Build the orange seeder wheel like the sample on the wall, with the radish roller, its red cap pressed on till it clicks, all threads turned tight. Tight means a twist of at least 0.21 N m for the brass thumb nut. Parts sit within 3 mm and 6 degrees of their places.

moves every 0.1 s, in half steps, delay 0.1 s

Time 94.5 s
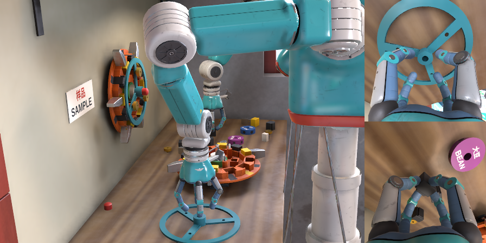C517 R525636666499600500489499401027t500480623i517500623m500521623r482500623e571528680 L508638513500600500600500504050t500532623i532500624m500469623r469500623e497528470

R488468400497556505500
R489474396495560505500e466488478
R489476396493560506500e460490473
R489476396493560504500
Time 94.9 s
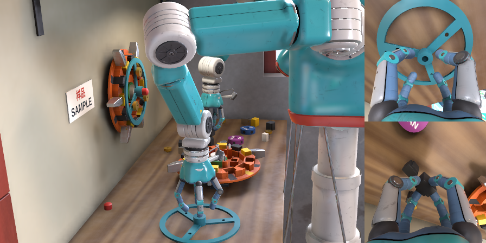C517 R522629645495600498451496413027t500480623i517500623m500521623r482500623e566523677 L508638513500600500600500504050t500532623i532500624m500469623r469500623e497529470

R487474396493560504500
R489474398493562504500
R489476398493560504500
R490478402492556502500e457514459
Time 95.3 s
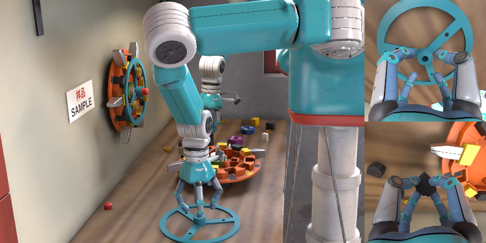C517 R519624623490599497419490443027t500480623i517500623m500521623r482500623e557524671 L508638513500600500600500504050t500532623i532500624m500469623r469500623e497528470

R491482414490550502500t500509496m500487494e461514460
R494498444494534501500
R498516474496518501500
R500514490
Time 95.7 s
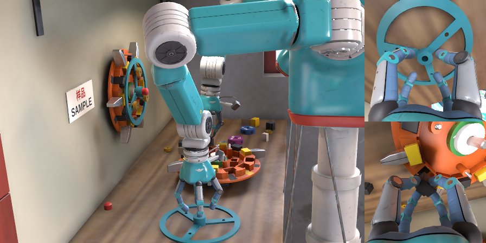C517 R517623607488599496405487470027t500480623i517500623m500521623r482500623e550528663 L508638513500600500600500504050t500532623i532500624m500469623r469500623e497529470

hold
R502498500
hold
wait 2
R502498500504502501500
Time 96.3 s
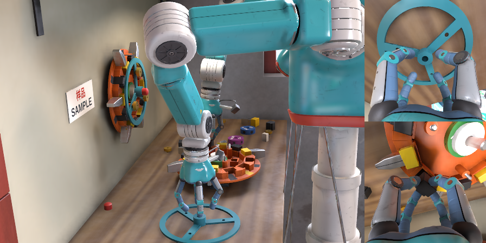C517 R517625606487599495405486472027t500480623i517500623m500521623r482500623e549530662 L508638513500600500600500504050t500532623i532500624m500469623r469500623e497528470

R504500499506504501500
R504504499
R504508499
R506508501
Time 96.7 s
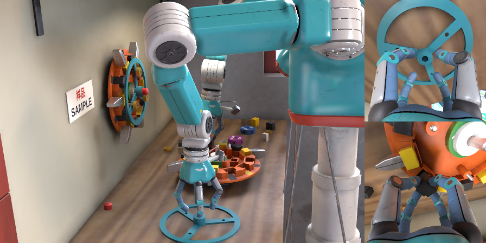C517 R517626607487599498405487473027t500480623i517500623m500521623r482500623e548531661 L508638513500600500600500504050t500532623i532500624m500469623r469500623e497528470

R509504502501500498500
R500508502505500488500
R491512498507500480500
R495508497504500484500t500510495i488500495m501485494r513500494
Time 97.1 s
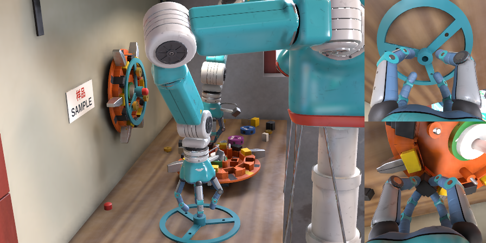C517 R518628607490600499404491473027t500480623i517500623m500521623r482500623e547532660 L508638513500600500600500504050t500532623i532500624m500469623r469500623e497528470

R498500499t500509496i491501496m501488495r511501495
Rm501488495
R502496500500500500500m501487495
Ri491501496m501487495
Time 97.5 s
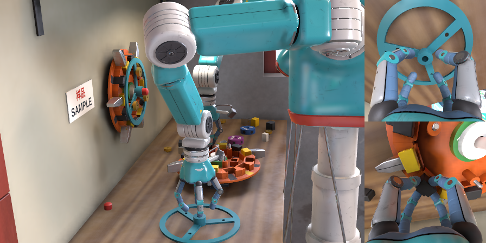C517 R517629606498600501404498473027t500480622i517500623m500521623r482500623e545532657 L508638513500600500600500504050t500532623i532500624m500469623r469500623e497528470

R500498500
R500506500501500498500
R502512500503500495500t500507497i493501497m501490496r508501496
R500510500501500496500t500502499i498500499m500497499r503500499
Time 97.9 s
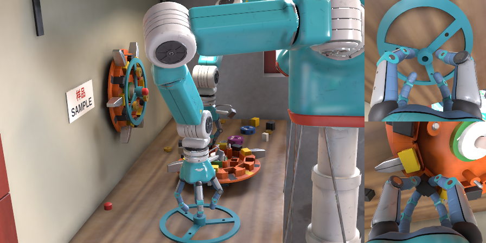C517 R517630606499600501404499473027t500480622i517500623m500521623r482500623e545533657 L508638513500600500600500504050t500532623i532500624m500469623r469500623e497528470

R500504500t500499500i501500500m500501500r499500500
R502500500t500498500i502500500m500502500r498500500
Rt500497500i503500500m500504500r497500500
Rt500497500i503500500m500504500r497500500
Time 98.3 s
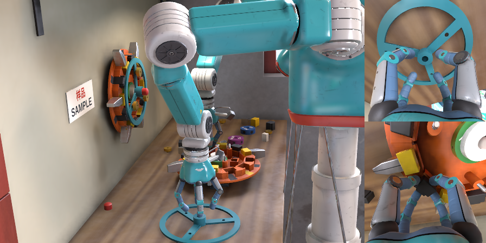C517 R517631606501600502404501473030t500478623i519500623m500522623r480500623e544534656 L508638513500600500600500504050t500532623i532500624m500469623r469500623e497528470

R500496500
R500480500t500500499m500504501
R503464503t500498500i506500500m500506501r495500500
R517462529t500489500i515500500m500512500r487500500
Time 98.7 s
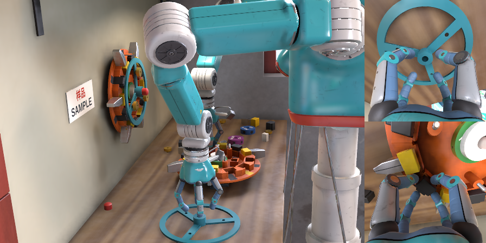C517 R517630606501600502404501473036t500476623i521500623m500525623r477500623e545533656 L508638513500600500600500504050t500532623i532500624m500469623r469500623e497528470

R531470558500502500500t500484501i518500500m500514500r483500500e534466545
R541486581500504500500
R545498592500504500500
R551504597500504500500
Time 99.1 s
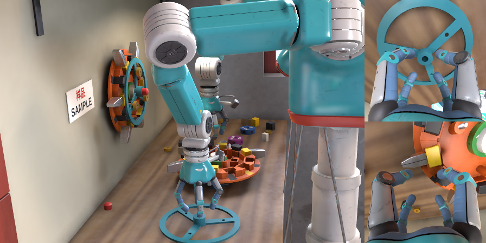C517 R522624617500600502403501474062t500462623i537500623m500538623r463500623e552527665 L508638513500600500600500504050t500532623i532500624m500469623r469500623e497529470

R551506597500504500500
R549506597500504500500e572482550
R549506597498506500500
R549508597
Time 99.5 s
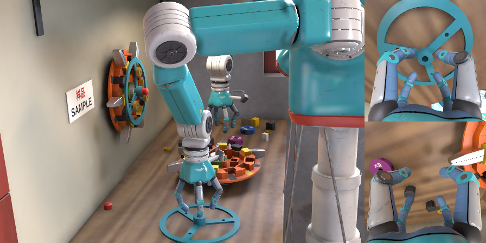C517 R534626641500600501403500477067t500460623i540500623m500540623r460500623e572523680 L508638513500600500600500504050t500532623i532500624m500469623r469500623e497528470

R549508597500504500500
R549506599500504500500
R547506598500504500500
R549506597500504500500
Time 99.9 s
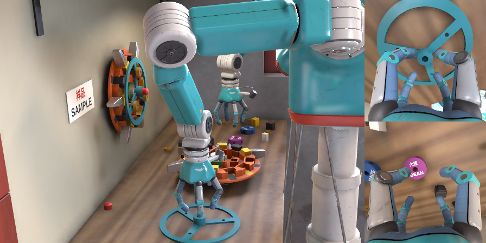C517 R543628660500600501402500480067t500460623i540500623m500540623r460500623e584521686 L508638513500600500600500504050t500532623i532500624m500469623r469500623e497528470

R549506597500504500500e554488511
R549508599502504500500e545492507
R547506598502504500500e543496506
R549506597500504500500e538502505
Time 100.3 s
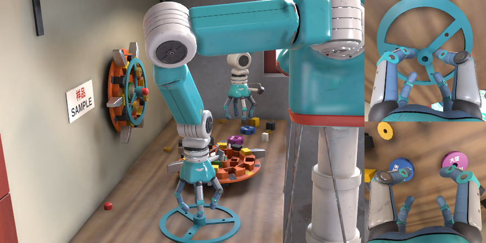C517 R553630681500600501401500483067t500460623i540500623m500540623r460500623e597519688 L508638513500600500600500504050t500532623i532500624m500469623r469500623e497528470

R547506598500504500500
R546506594500504500500
R541506583500504500500
R529508561
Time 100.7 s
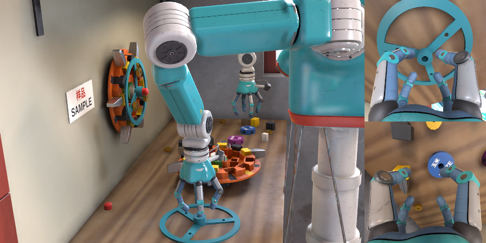C517 R564632702500600500401500487067t500460623i540500623m500540623r460500623e604520689 L508638513500600500600500504050t500532623i532500624m500469623r469500623e497528470

R519510536
R508506517
hold
hold
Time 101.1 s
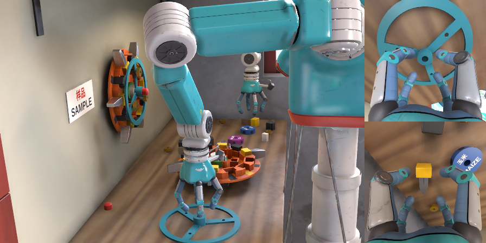C517 R568634712500600500401500488067t500460623i540500623m500540623r460500623e606523690 L508638513500600500600500504050t500532623i532500624m500469623r469500623e497528470

R501498498
hold
hold
R502514501500504500500
R505532503500508500500t500504500i496500500m500496500r504500500
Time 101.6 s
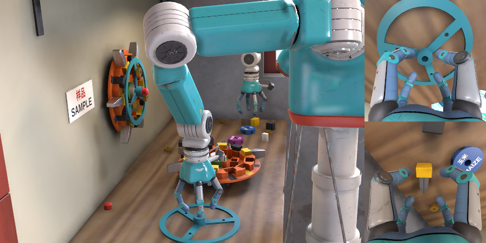C517 R568634712500600500401500488067t500460623i540500623m500540623r460500623e606523690 L508638513500600500600500504050t500532623i532500624m500469623r469500623e497528470

R505538503t500505500i495500500m500495500r505500500
R502534501t500505500i495500500m500495500r505500500
R502520500t500506500i495500500m500495500r505500500
R502506500t500506500i495500500m500495500r505500500
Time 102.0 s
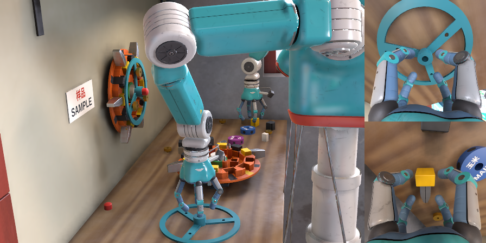C517 R568642712500600500400500491057t500465623i536500623m500536623r464500623e602528690 L508638513500600500600500504050t500532623i532500624m500469623r469500623e497529470

Rt500506500i495500500m500495500r505500500
Rt500506500i495500500m500495500r505500500
Rt500506500i495500500m500495500r505500500
Rt500500499i501500500m500495500r505500500
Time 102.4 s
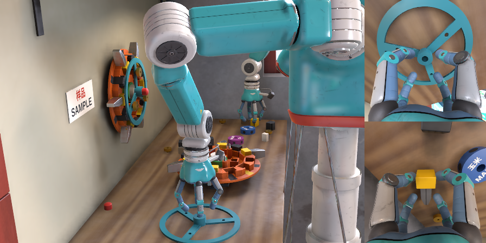C517 R569643712500600500400500491044t500472624i532500623m500529623r470500623e602529690 L508638513500600500600500504050t500532623i532500624m500469623r469500623e497528470

Rt500499499i501500500m500495500r505500500
Rm500495500r505500500
Rm500495500r505500500
Rm500495500r505500500
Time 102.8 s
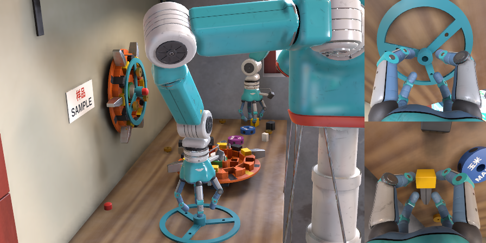C517 R568643712500600500400500491041t500470623i533500624m500525623r475500623e602529690 L508638513500600500600500504050t500532623i532500624m500469623r469500623e497528470

Rm500494500r505500500
Rm500499500r503500500
Rt500505499i492500498m500493497r506500497
Rt500509497i486500496m500487494r512500494
R502494500t500512496i482500494m500483492r517500492
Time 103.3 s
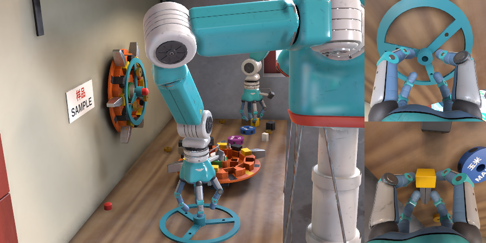C517 R569643712500600500400500491037t500471623i531500623m500522623r479500623e602529690 L508638513500600500600500504050t500532623i532500624m500469623r469500623e497528470

R501478498
R500462490500496500500r515500493
R494460458500476502500e512464499
R490466424499454502500e510462498
